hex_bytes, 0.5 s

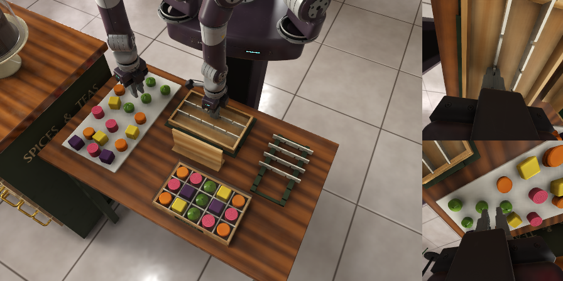R -253 826 708, 0 100 0, -68 0 -73, 16. L 14 914 675, 1 100 0, -48 1 -88, 3. Base. Camera 939, 0 85 52, 100 0 0

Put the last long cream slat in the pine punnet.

800800800800800800D3A80080A7FB800800800D3A800800800
